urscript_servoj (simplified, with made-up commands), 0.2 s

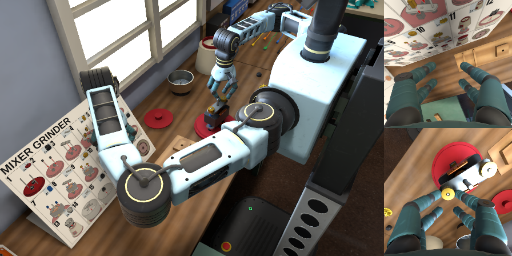R joints 80 41 -84 127 -97 94 -150, 350 -95 134, 0 0 -100, 58 81 0, 22, tips 18 -19 131, 19 19 131, -19 18 131, -19 -18 131. L joints 82 77 -73 110 -88 100 -70, 426 358 200, -1 0 -100, -23 -97 0, 43, tips 19 30 131, 19 -30 131, -19 -29 131, -19 30 131. Torso joints 668. Base. Camera -69 674 815, 42 -57 -70, -81 -58 0
right: servoj([1.3878, 0.7235, -1.4672, 2.2158, -1.6977, 1.6366, -2.6127])
right: rq_move(205)
right: set_thumb([0.018, -0.019, 0.131])
right: set_index([0.019, 0.019, 0.131])
right: set_middle([-0.019, 0.018, 0.131])
right: set_ring([-0.019, -0.018, 0.131])
left: servoj([1.4383, 1.3435, -1.2801, 1.9218, -1.5391, 1.7381, -1.2281])
left: rq_move(157)
left: set_thumb([0.019, 0.030, 0.131])
left: set_index([0.019, -0.030, 0.131])
left: set_middle([-0.019, -0.029, 0.131])
left: set_ring([-0.019, 0.030, 0.131])
set_torso([0.668])
set_base([0.000, 0.000, 0.0000])

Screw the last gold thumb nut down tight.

right: servoj([1.3738, 0.7479, -1.4622, 2.2516, -1.7046, 1.6423, -2.0964])
right: rq_move(243)
right: set_thumb([0.018, -0.014, 0.129])
right: set_index([0.019, 0.010, 0.128])
right: set_middle([-0.019, 0.011, 0.129])
right: set_ring([-0.019, -0.011, 0.129])
left: servoj([1.4360, 1.3443, -1.2815, 1.9226, -1.5404, 1.7349, -1.2283])
left: rq_move(156)
set_torso([0.669])
